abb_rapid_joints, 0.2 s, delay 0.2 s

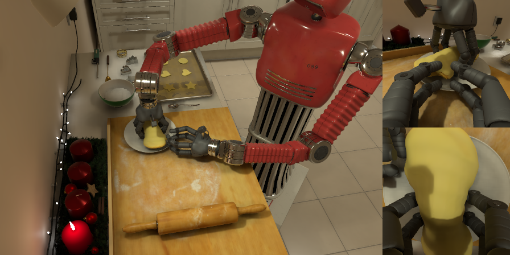R joints 75 48 -59 85 74 -101 68, 589 -345 36, -1 1 -100, 80 -60 -1, 43, tips 18 -38 147, 18 22 144, -18 18 142, -18 -28 145. L joints 46 -5 -42 73 80 -40 33, 581 -252 61, 22 -97 -14, -98 -22 0, 12, tips 18 14 147, 18 -14 147, -18 -14 147, -18 14 147. Torso joints 319. Camera 1186 181 899, -60 -35 -72, -55 83 6
T_ROB_R: MoveAbsJ [74.8,47.8,-59.1,84.5,73.7,-101.3,68.0], vmax, fine, tool0;
T_ROB_R: g_MoveTo 43.3;
T_ROB_R: Set_thumb [18.3,-37.8,146.9];
T_ROB_R: Set_index [18.4,21.5,143.7];
T_ROB_R: Set_middle [-18.4,17.8,141.9];
T_ROB_R: Set_ring [-18.4,-28.3,145.3];
T_ROB_L: MoveAbsJ [45.7,-5.1,-42.3,73.1,80.2,-40.5,33.3], vmax, fine, tool0;
T_ROB_L: g_MoveTo 12.3;
T_ROB_L: Set_thumb [18.4,14.0,146.6];
T_ROB_L: Set_index [18.4,-14.2,146.8];
T_ROB_L: Set_middle [-18.4,-13.8,146.7];
T_ROB_L: Set_ring [-18.4,14.2,146.9];
Set_torso [318.8];

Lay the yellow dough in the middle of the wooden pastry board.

T_ROB_R: MoveAbsJ [74.4,48.1,-59.2,84.9,73.1,-100.6,68.1], vmax, fine, tool0;
T_ROB_R: g_MoveTo 2.2;
T_ROB_R: Set_thumb [18.3,-16.4,142.6];
T_ROB_R: Set_index [18.4,6.0,141.0];
T_ROB_R: Set_middle [-18.4,4.5,141.0];
T_ROB_R: Set_ring [-18.4,-10.8,141.5];
T_ROB_L: MoveAbsJ [45.7,-5.1,-42.3,73.0,80.1,-40.5,33.3], vmax, fine, tool0;
T_ROB_L: g_MoveTo 12.0;
T_ROB_L: Set_thumb [18.4,14.4,146.5];
T_ROB_L: Set_index [18.4,-14.5,146.0];
T_ROB_L: Set_middle [-18.4,-13.5,145.9];
T_ROB_L: Set_ring [-18.4,13.6,146.9];
